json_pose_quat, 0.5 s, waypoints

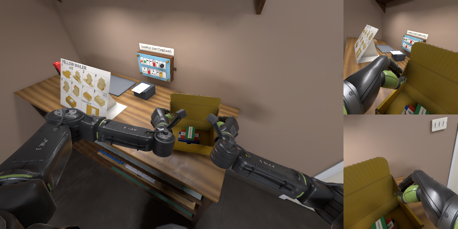R 539 -95 162, 73 36 -58, 57 -78 24, 0, tips 21 41 123, 20 59 128, 4 51 126, -12 45 120, -28 49 109. L 538 113 162, 76 -28 -58, -50 -83 -26, 0, tips 21 -41 123, 20 -61 128, 4 -52 124, -12 -51 120, -28 -48 110. Base. Head 12 43. Camera 102 16 586, 71 15 -69, 20 -98 0
{"right": {"position": [0.539, -0.095, 0.162], "rotation": [0.036, -0.826, -0.326, -0.458], "gripper": 0.000, "thumb": [0.021, 0.041, 0.123], "index": [0.020, 0.059, 0.128], "middle": [0.004, 0.051, 0.126], "ring": [-0.012, 0.045, 0.120], "little": [-0.028, 0.049, 0.109]}, "left": {"position": [0.538, 0.113, 0.162], "rotation": [0.006, 0.839, -0.295, 0.457], "gripper": 0.000, "thumb": [0.021, -0.041, 0.123], "index": [0.020, -0.061, 0.128], "middle": [0.004, -0.052, 0.124], "ring": [-0.012, -0.051, 0.120], "little": [-0.028, -0.048, 0.110]}, "base": [0.000, 0.000, 0.000], "head": [0.202, 0.758]}

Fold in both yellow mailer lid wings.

{"right": {"position": [0.515, -0.088, 0.124], "rotation": [-0.011, -0.723, -0.354, -0.594], "gripper": 0.001, "thumb": [0.016, 0.052, 0.119], "index": [0.020, 0.042, 0.122], "middle": [0.004, 0.047, 0.123], "ring": [-0.012, 0.046, 0.121]}, "left": {"position": [0.513, 0.106, 0.128], "rotation": [-0.044, 0.734, -0.323, 0.597], "thumb": [0.017, -0.052, 0.119], "index": [0.020, -0.042, 0.122], "middle": [0.005, -0.049, 0.123]}, "head": [0.203, 0.758]}
